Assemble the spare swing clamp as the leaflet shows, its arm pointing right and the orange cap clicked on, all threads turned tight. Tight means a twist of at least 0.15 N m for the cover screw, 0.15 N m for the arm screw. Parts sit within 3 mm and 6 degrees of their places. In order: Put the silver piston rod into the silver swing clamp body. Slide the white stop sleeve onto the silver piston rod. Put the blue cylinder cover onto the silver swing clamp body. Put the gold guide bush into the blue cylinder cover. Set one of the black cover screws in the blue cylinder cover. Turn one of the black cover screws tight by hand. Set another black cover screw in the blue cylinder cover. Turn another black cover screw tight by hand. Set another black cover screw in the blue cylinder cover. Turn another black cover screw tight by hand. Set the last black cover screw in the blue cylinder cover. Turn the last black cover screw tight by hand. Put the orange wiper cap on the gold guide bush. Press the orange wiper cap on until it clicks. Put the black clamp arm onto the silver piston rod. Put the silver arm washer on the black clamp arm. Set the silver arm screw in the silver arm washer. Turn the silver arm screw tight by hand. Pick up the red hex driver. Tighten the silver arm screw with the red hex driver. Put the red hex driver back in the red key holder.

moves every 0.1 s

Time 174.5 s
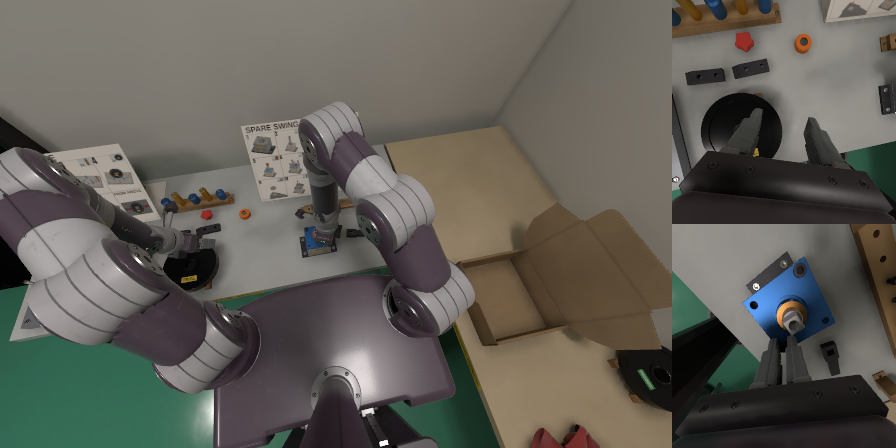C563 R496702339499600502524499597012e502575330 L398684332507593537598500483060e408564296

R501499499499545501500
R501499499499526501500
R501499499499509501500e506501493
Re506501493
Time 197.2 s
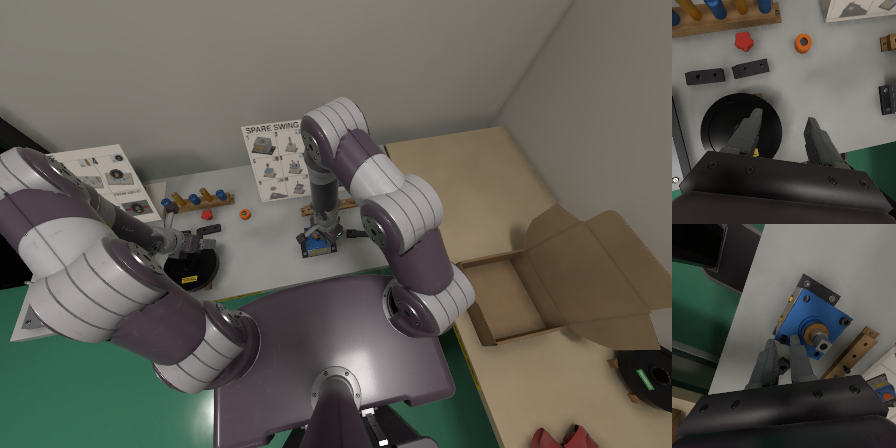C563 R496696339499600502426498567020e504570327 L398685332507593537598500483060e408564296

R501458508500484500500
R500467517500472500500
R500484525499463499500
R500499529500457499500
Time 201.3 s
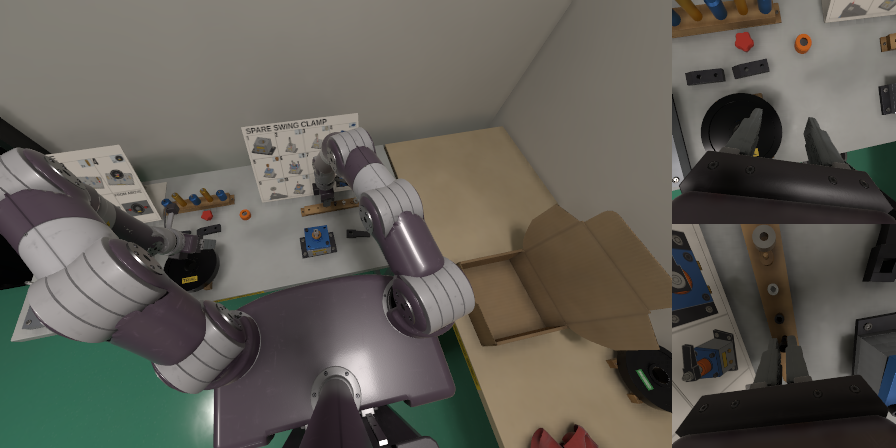C563 R495713386499600501516502401012e512600345 L398685332507593537598500483060e408565296

R501489499
hold
hold
hold
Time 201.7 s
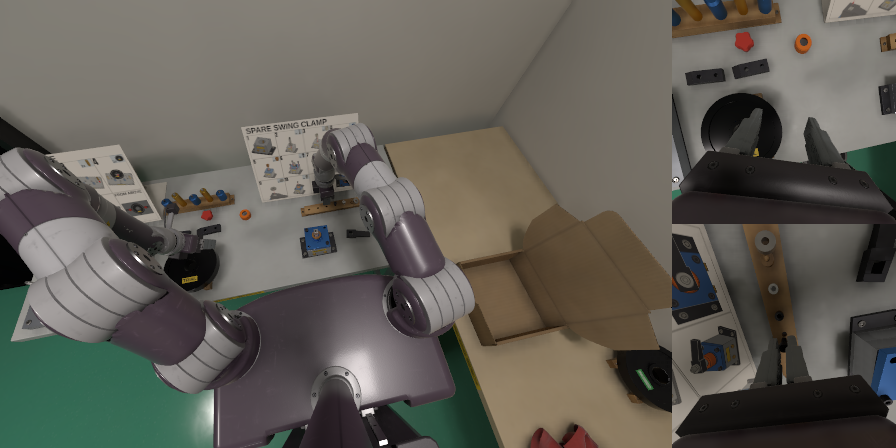C563 R495710386499600501516501401012e512598345 L398685332507593537598500483060e408565296

R501493498500498500500
R501487495500495500500
R500481488500485500500
R500478480499475500500
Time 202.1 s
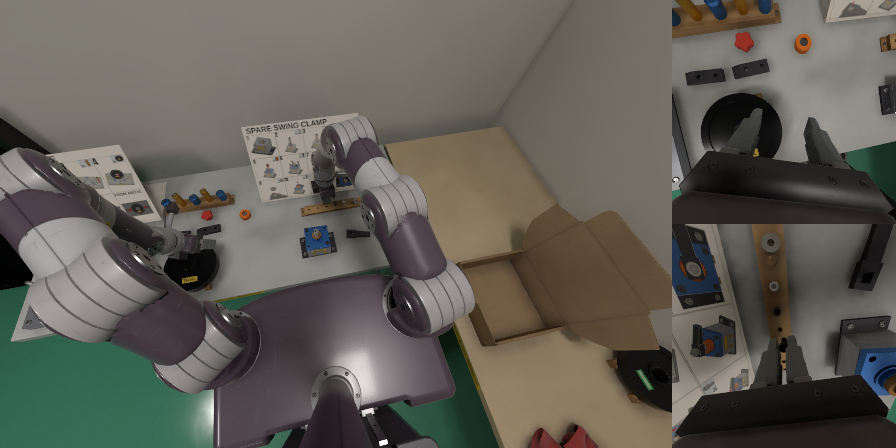C563 R495705382499600502531502405012e512593344 L398685332507593537598500483060e407565296

R500478473499465500500
R501480469500459500500
R501482466500455500500
R501483466500455499500
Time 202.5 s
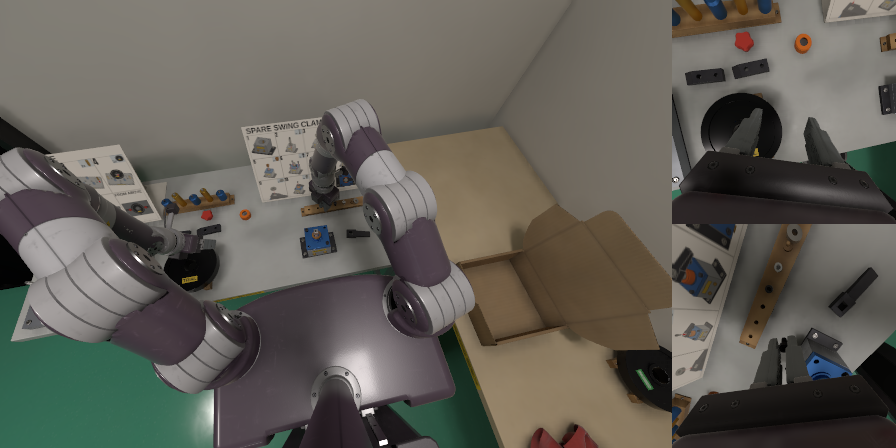C563 R494697370499600502579502438012e510580339 L398685332507593537598500483060e407565297

R501485467500455499500
R500488467500456499500
R501493469499459500500
R501497474499465500500
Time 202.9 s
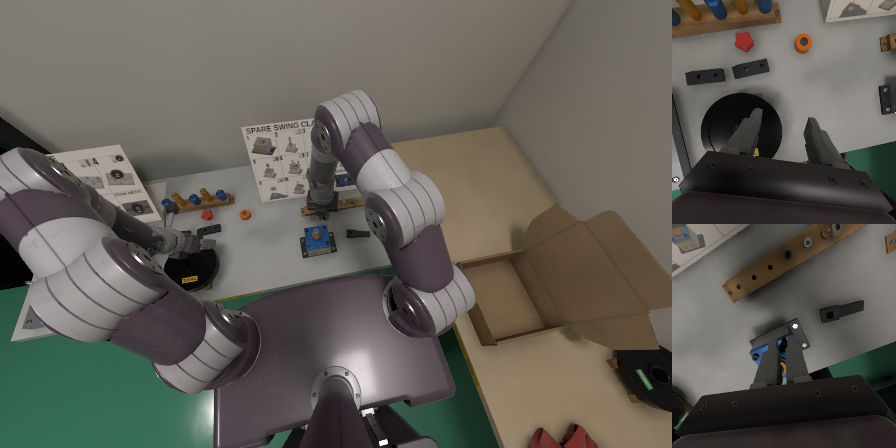C563 R494693357499600502600501495012e508572333 L398685332507593537598500483060e408565297

R501504483499477500500
R501508491500488500500
R501507496
R501502498500499500500
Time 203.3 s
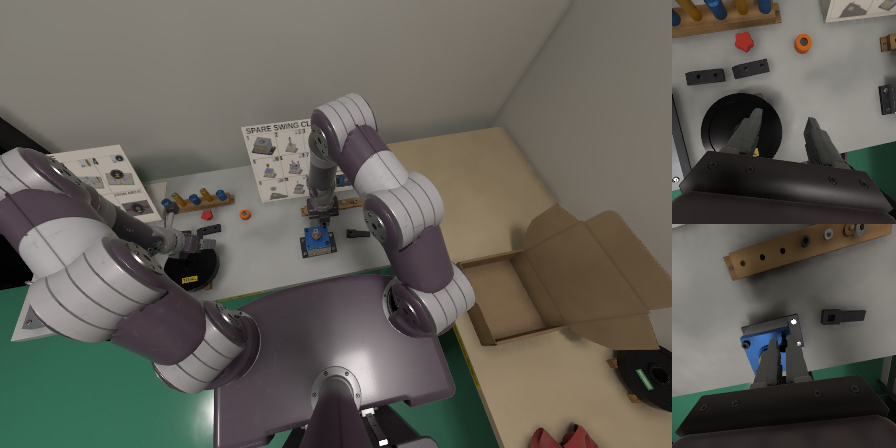C563 R493695354499600501599501511012e507573331 L398685332507593537598500483060e408565297

hold
hold
R501500500
R501503500
R501505500
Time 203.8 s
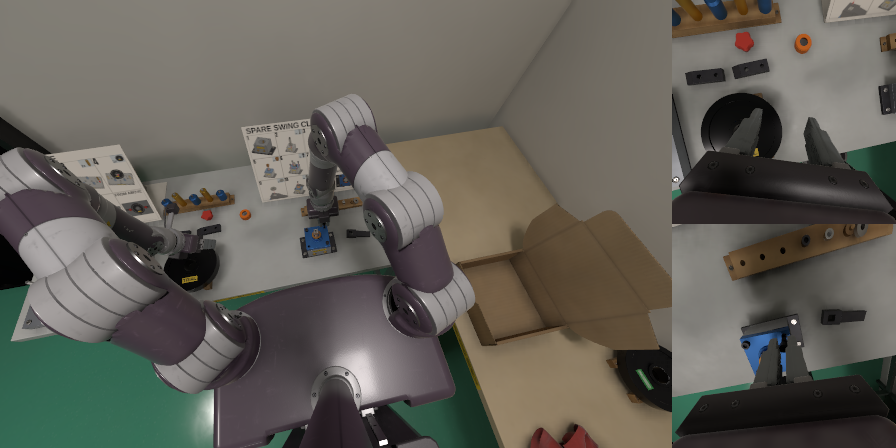C563 R493696354500600501599500511012e507573332 L398685332507593537598500483060e408565297

R501505499
R501504499501499501500
R501504499
R501504499
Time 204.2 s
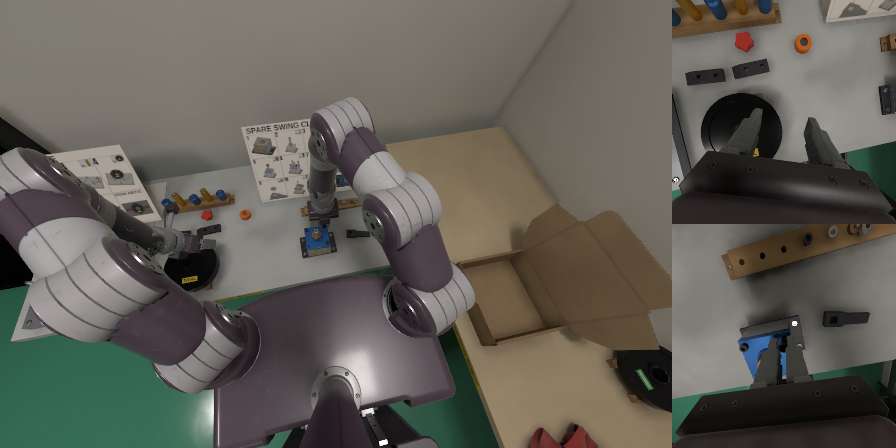C563 R493698354499600502599501512012e506575332 L398685332507593537598500483060e408565297

R501504500
R501505500
R501505499
R501504499
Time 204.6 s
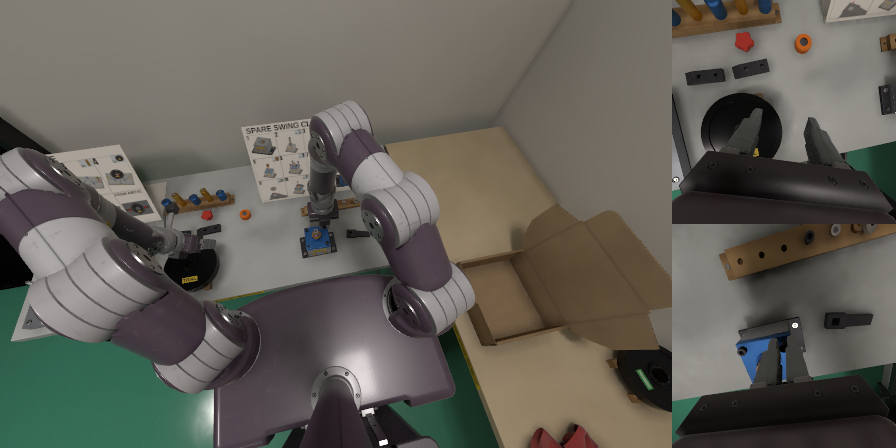C563 R493700354499600502599501512012e506577333 L398685332507593537598500483060e408565297

R501504499
R501504499
R501504499
R501503499
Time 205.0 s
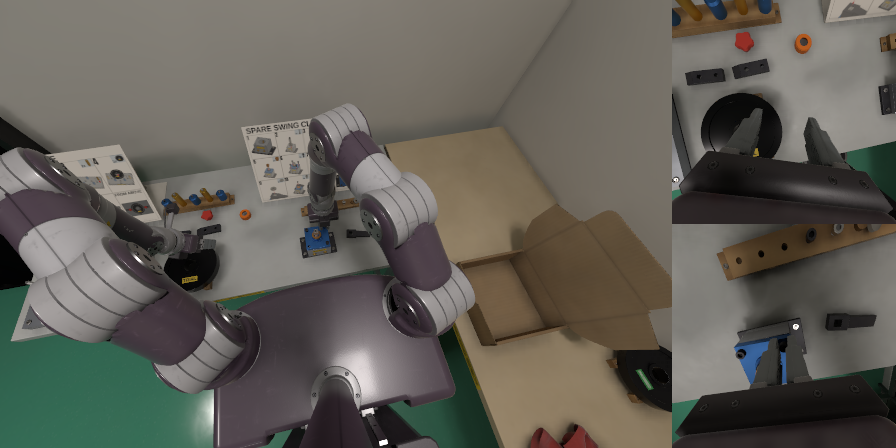C563 R493702354499600502599501512012e506579334 L398685332507593537598500483060e408565297

R501499499
hold
hold
hold
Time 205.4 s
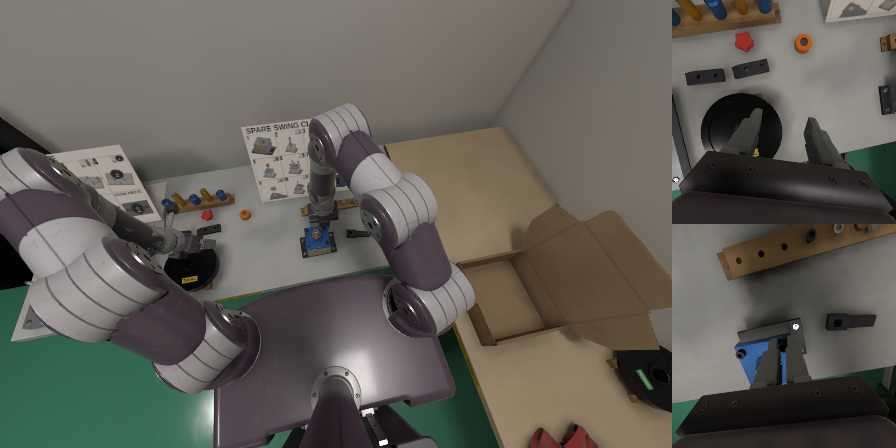C563 R493702354499600502599501512012e505579334 L398685332507593537598500483060e408565297

hold
hold
R502500499499518500500
R502500499499537500500
R502500499499550500500
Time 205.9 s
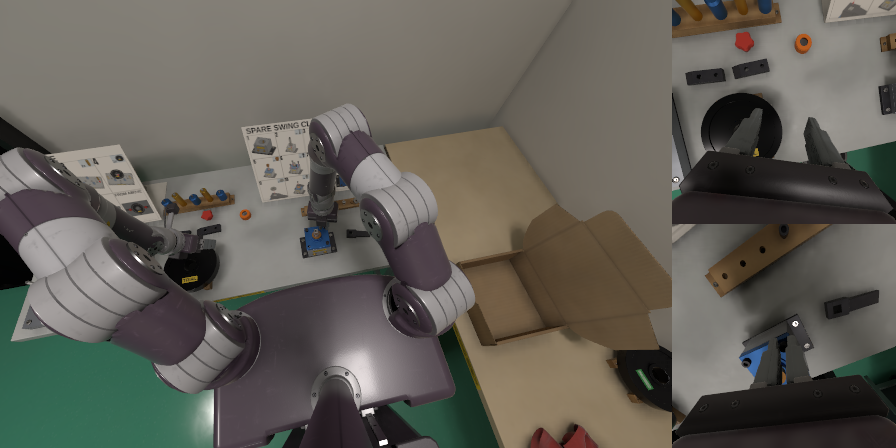C563 R493702354499600501597501478012e506579334 L398685332507593537598500483060e408565297

R502500499500557501500
R502500499500561501500
R502500499499561500500
R502500499499561500500
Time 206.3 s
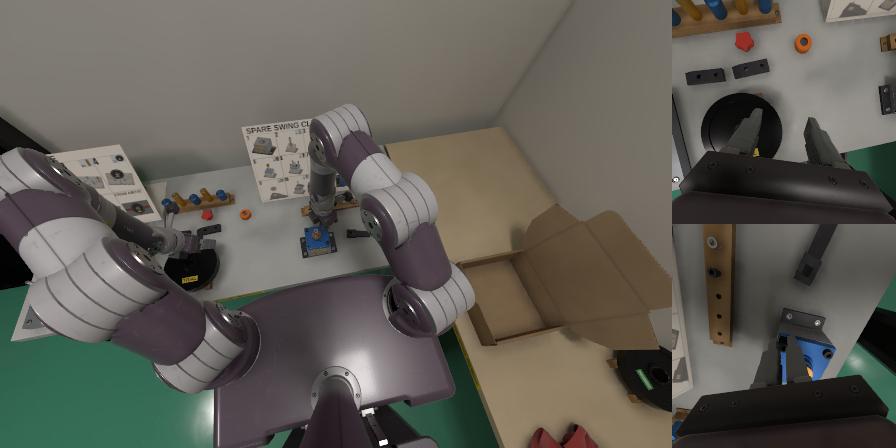C563 R493702354499600501546502411012e506579334 L398685332507593537598500483060e408565297

R501500499499561500500
R501500499500561501500
R501500499500562501500
R501500499499562501500
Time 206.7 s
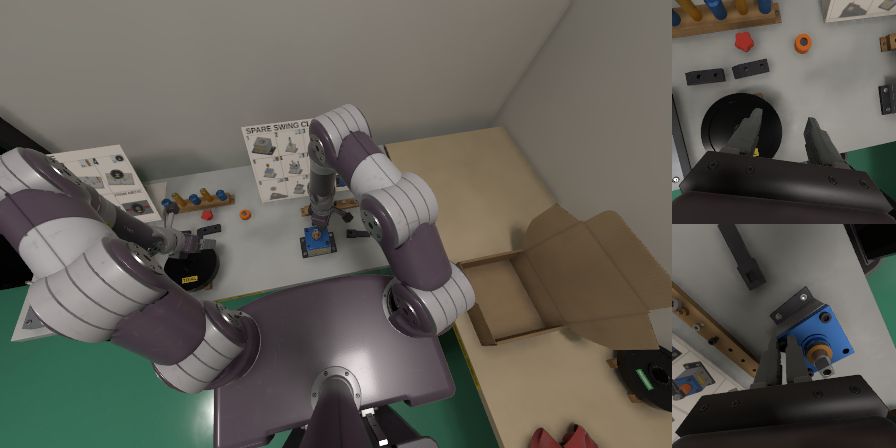C563 R493702354499600502460501409012e506579334 L398685332507593537598500483060e408565297

R501500499499558501500
R501500499499545501500
R501500499500530500500
R501500499500522500500
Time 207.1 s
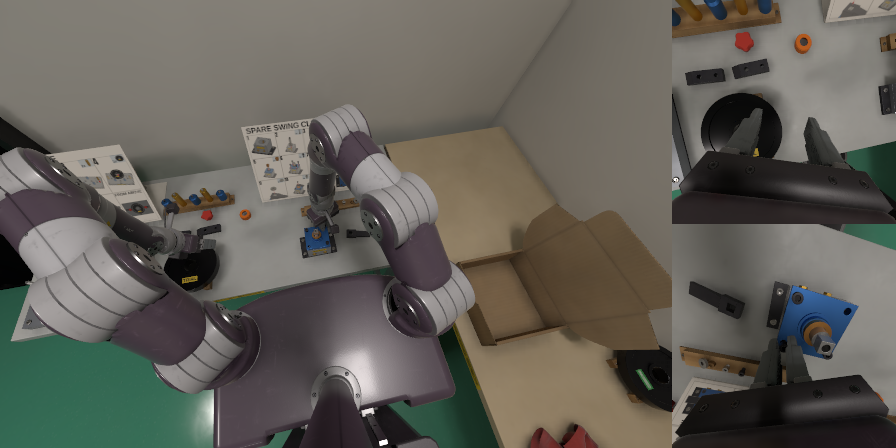C563 R493702354499600501415500447012e506579334 L398685332507593537598500483060e408565297

R501500499500520501500
R501500499500520501500
R501500499500520500500
R501500499500520500500
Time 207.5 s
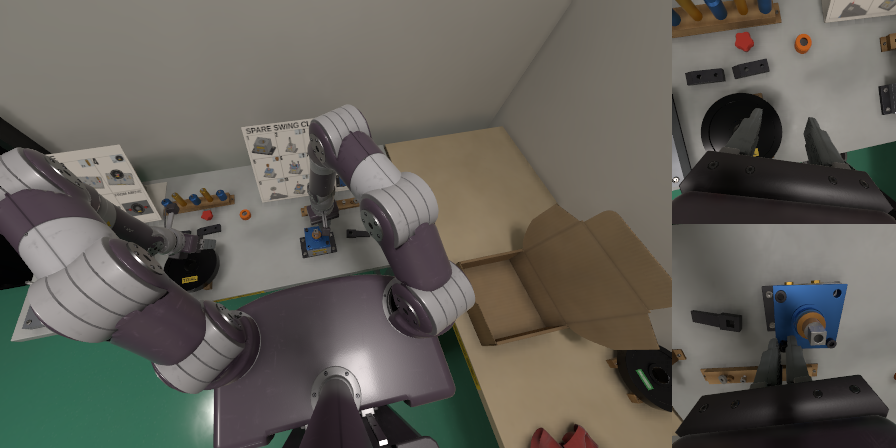C563 R493702354499600502403500474012e506579334 L398685332507593537598500483060e408565297

R501500499500520500500
R501500499499520501500
R501500499499520501500
R501500499500520500500
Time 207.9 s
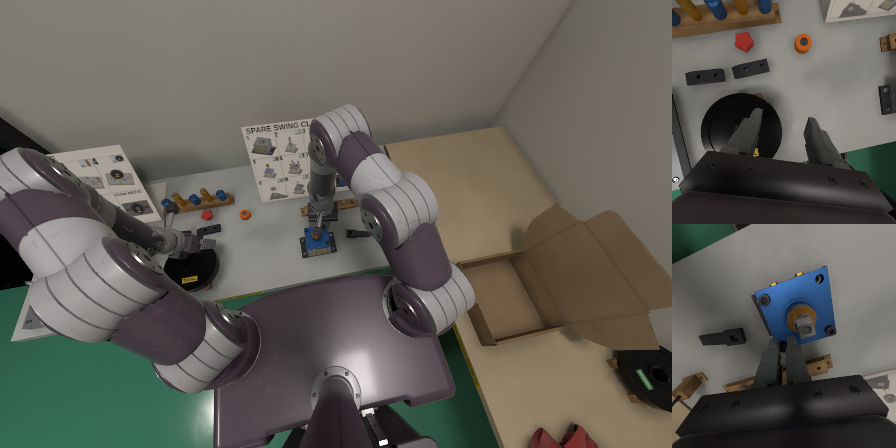C563 R493702354499600501400499503012e506579334 L398685332507593537598500483060e407565297

R502500499500520500500
R501500499500520500500
R501500499500520500500
R501500499500520501500
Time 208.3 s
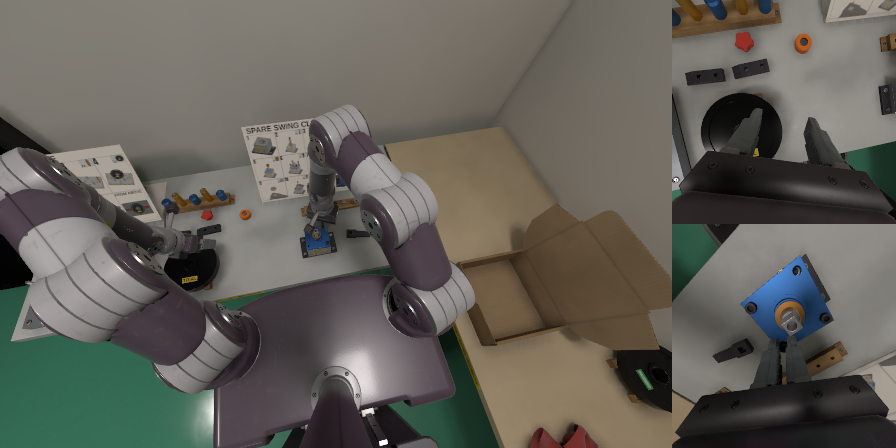C563 R493702354499600501405499532012e506579333 L398685332507593537598500483060e408565297

R501500499500520501500
R502500499500520500500
R502500499500523500500
R502500499500537500500
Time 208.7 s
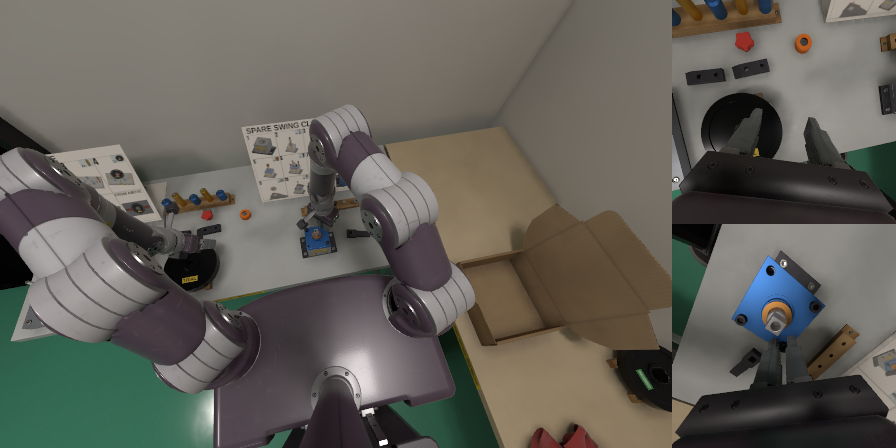C563 R493702354499600501421498562012e506579334 L398685332507593537598500483060e408565297

R502500499500551501500
R502500499500559501500
R502500499499558501500
R502500499499545500500
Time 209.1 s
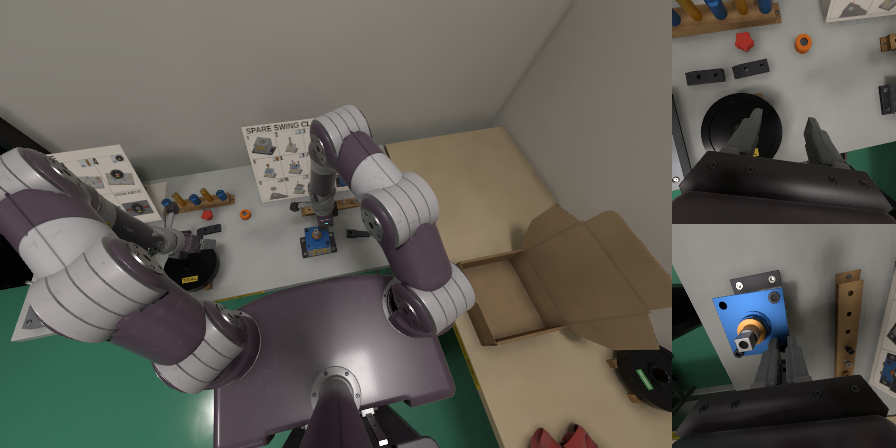C563 R493702354499600501490499600012e506579334 L398685332507593537598500483060e408565297

R502500499500530500500
R502500499500522500500
R502500499500520500500
R502500499500520500500
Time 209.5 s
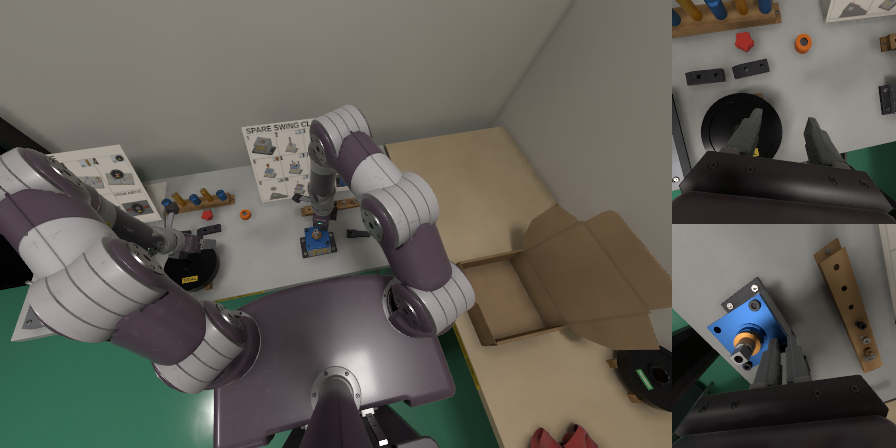C563 R493702354499600501523499597012e506579334 L398685332507593537598500483060e408565297

R502500499500522500500
R502500499500529500500
R502500499500532500510
R502500499500507500507
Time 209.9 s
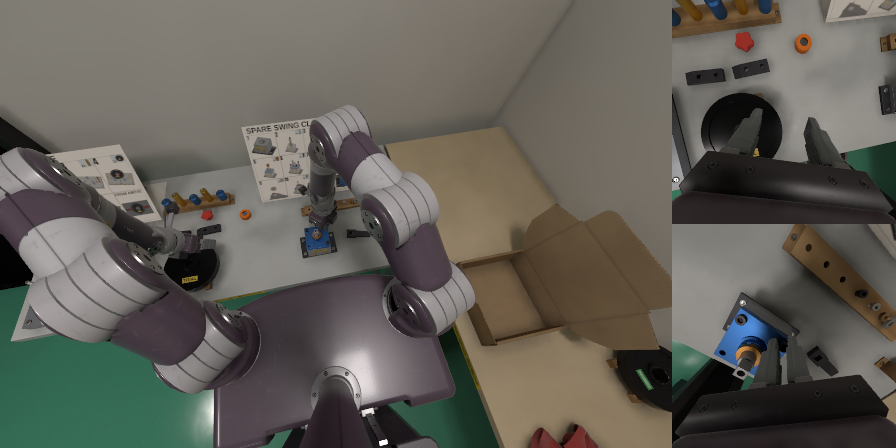C563 R494703354499600501558499581020e506579333 L398685332507593537598500483060e408565297

R502500499500477500500
R500499500500469500500
R500499500500474500500
R500499500500478500500
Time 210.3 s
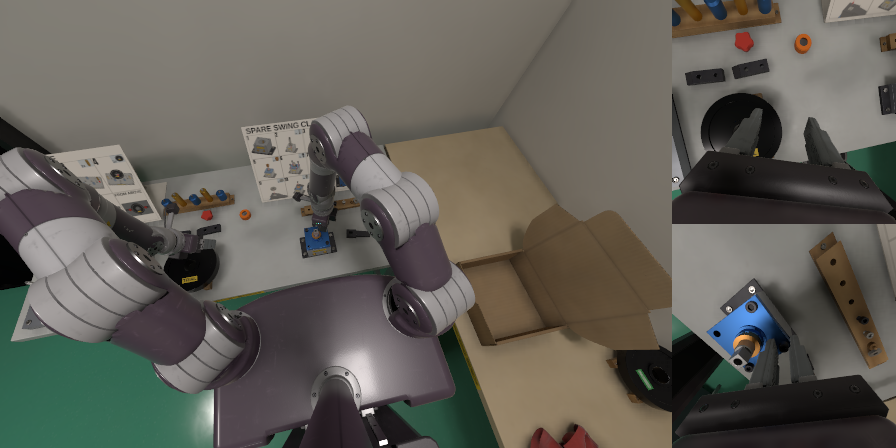C563 R493703354499600501526499596019e506579333 L398685332507593537598500483060e407565297

R501499499500479500500
R501499499501480500500
R501499499501477500500
R501499499500464500500
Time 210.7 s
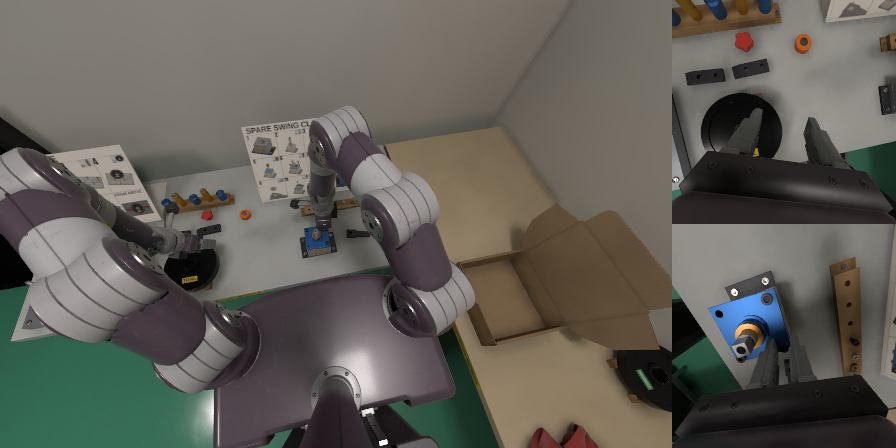C563 R493703354499600502489498599019e506579333 L398685332507593537598500483060e408565297

R501499499500449500500
R501499500500441500500
R501499500500439499500e498499503 Le501500501
R502499499501438499500
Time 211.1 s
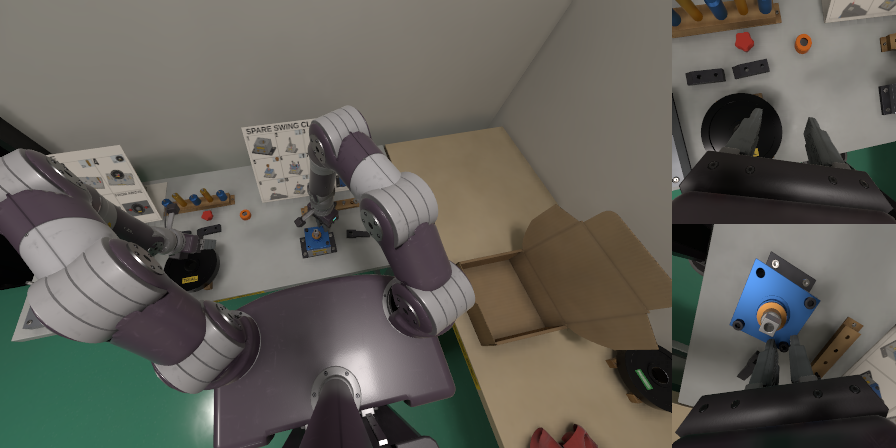C563 R493703354499600501418499557019e506580334 L398686332507593537598500483060e408565297

R501499499501439500500
R501499499500439500500
R501499499500442499500
R502499499500455499500
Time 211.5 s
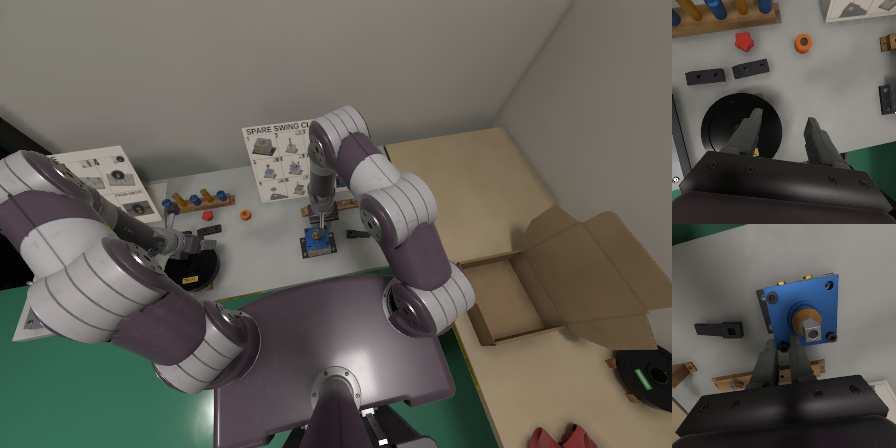C563 R493703354499600501403500476019e505580334 L398686332507593537598500483060e408566297

R501499499500470500500
R501499500500478500500
R501500500500480500500
R501500499500480500500
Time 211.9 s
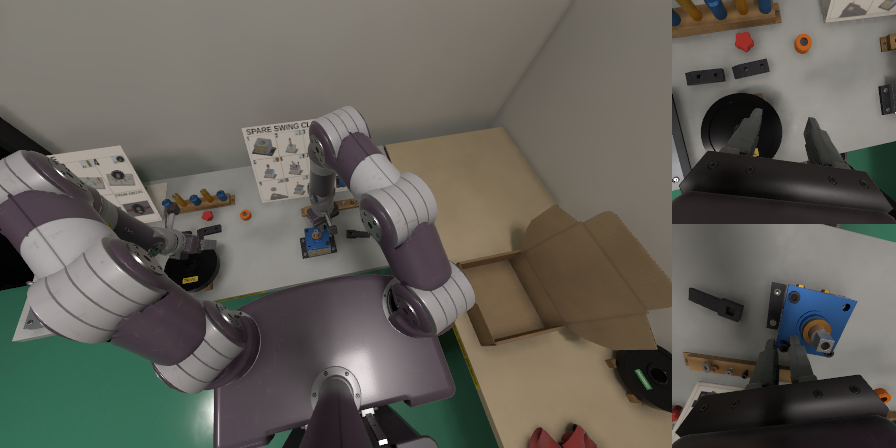C563 R493704354499600501416500446019e505580334 L398686332507593537598500483060e408566297

R501499499501480500500
R501499499501480500500
R502499499500480500500
R502499499500480500500
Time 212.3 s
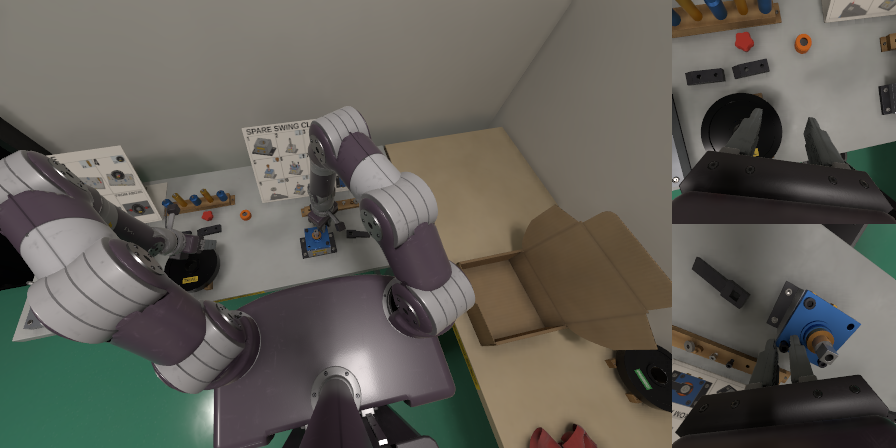C563 R493703354499600501436500423019e506580334 L398686332507593537598500483060e408566297

R501499499500480500500
R501500499500480500500
R501500499500478500500
R501499499501464500500
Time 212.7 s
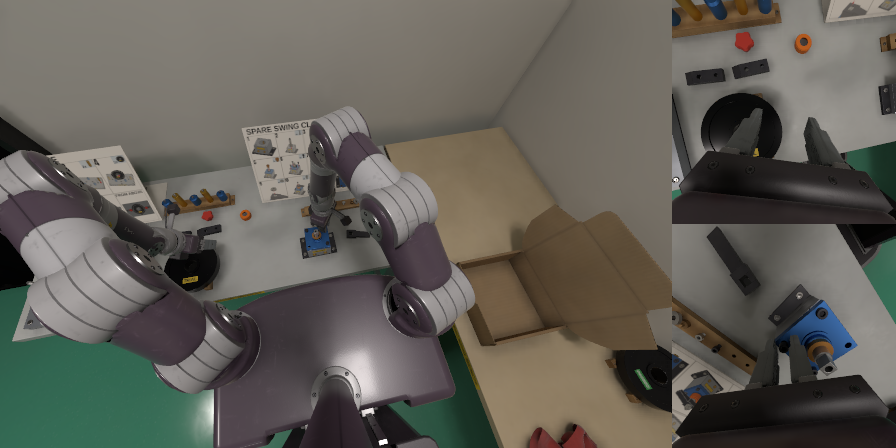C563 R493704354499600501459500409019e506580334 L398686332507593537598500483060e408566297

R501499499501449500500
R502499499501440499500
R502499500500439499500
R501499500500439499500
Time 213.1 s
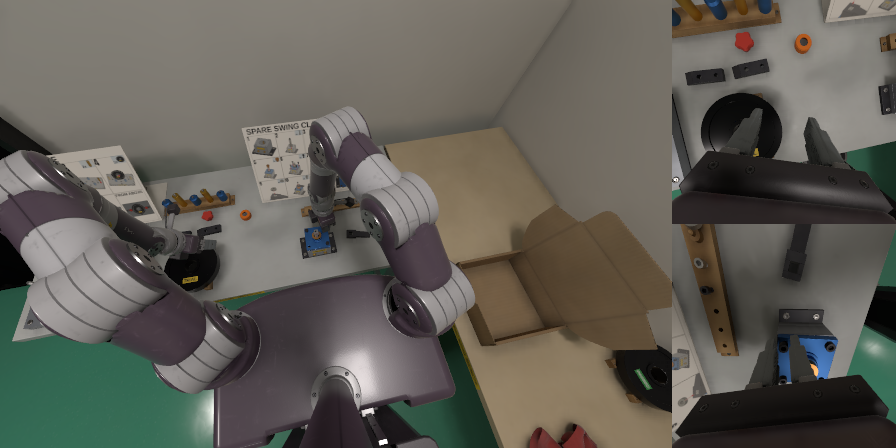C563 R493703354499600501547501412019e506580334 L398686332507593537598500483060e408566297

R501500500501439500500
R501499499501439500500
R501499499500440500500
R501499499500446500500
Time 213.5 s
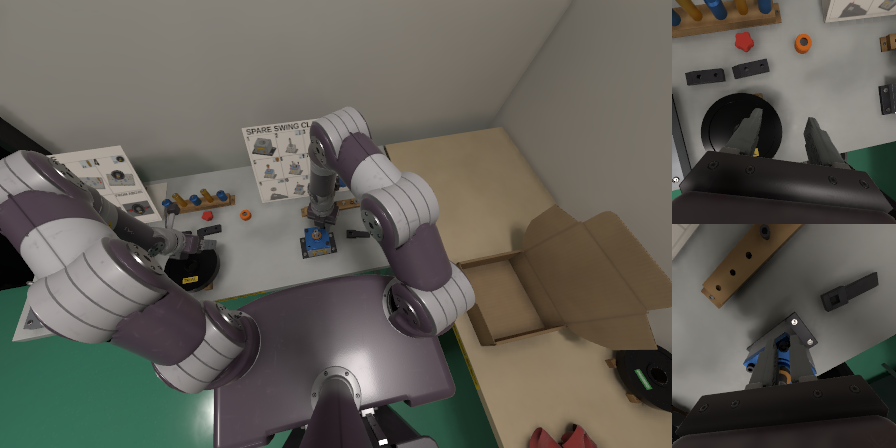C563 R493703354499600501598501479019e506580334 L398686332507593537598500483060e408566297

R501500499501458500481
R501499499501491500500
R501499499500525500500
R502499499500548501500
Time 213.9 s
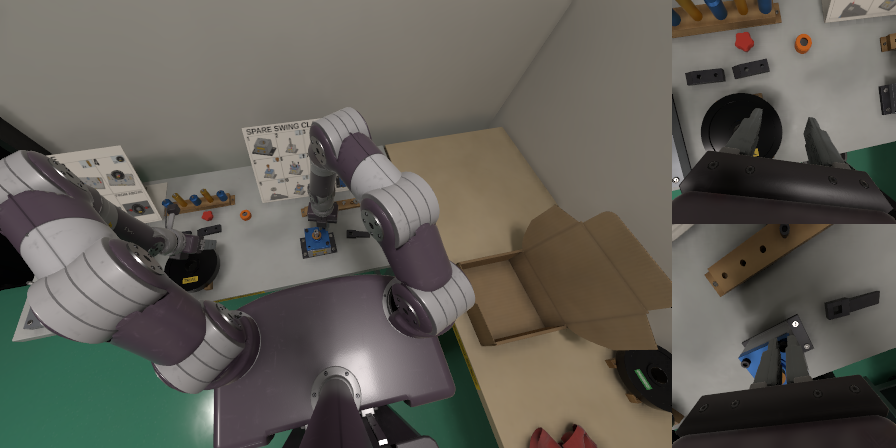C563 R493703354499600501598501478012e506580333 L398686332507593537598500483060e408566296

R502499499500557501500
R502499499499561501500
R502499499499561500500
R502499499499561500500
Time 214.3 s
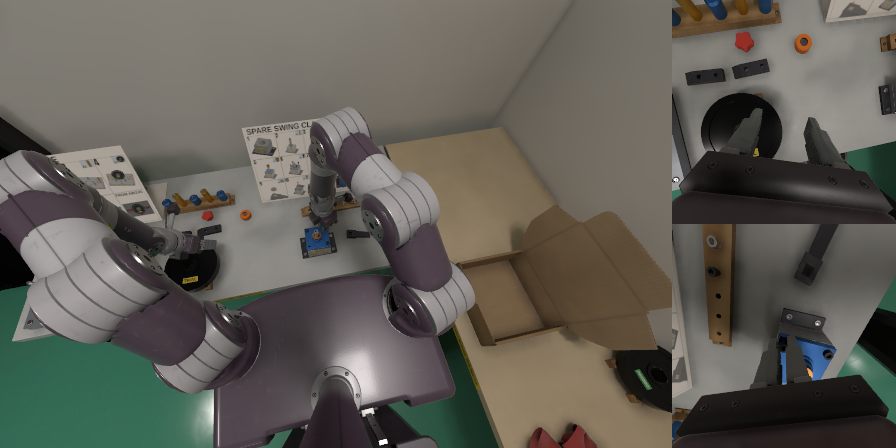C563 R493704354499600502546502411012e506580333 L398686332507593537598500483060e408565296

R502499499499562500500
R502499499499562501500
R502499499500561501500
R502499499500561500500
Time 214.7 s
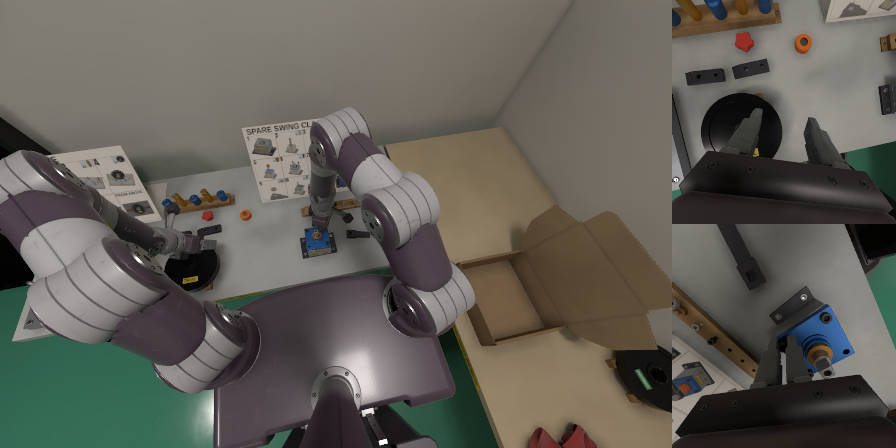C563 R493704354499600502460501409012e506580333 L398686332507593537598500483060e408565297

R502499499499559500500
R501499499499545501500
R501499499500529501500
R501499499500522500500
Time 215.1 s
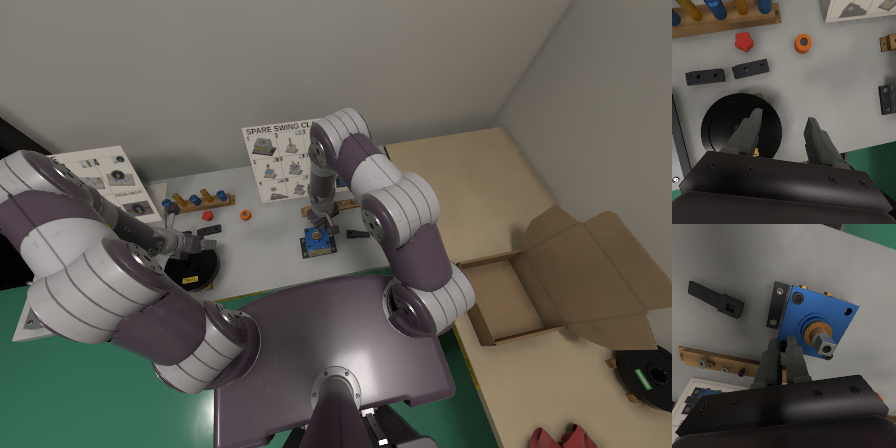C563 R493704354499600502416500446012e506580333 L398686332507593537598500483060e408565296

R502499499500520500500
R502499499500520501500
R502499499500520501500
R502499499500521500500
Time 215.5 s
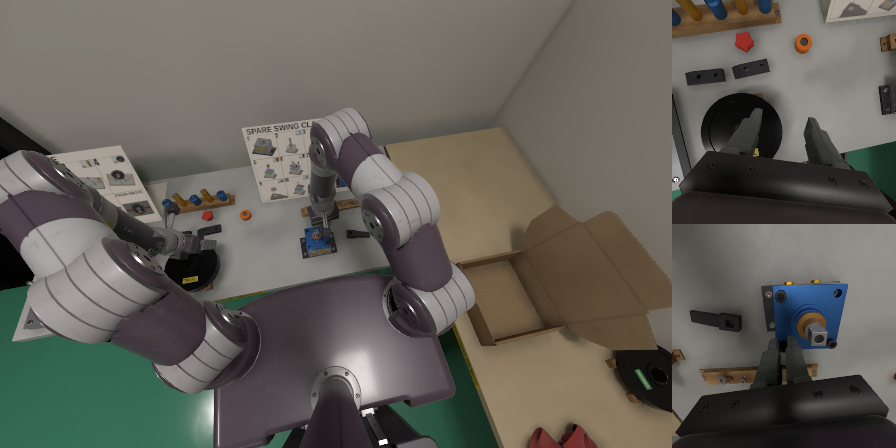C563 R493704354499600502404499474012e506580333 L398686332507593537598500483060e408566297

R502499499499520500500
R501499499499520500500
R501499499500520500500
R501499499500520500500
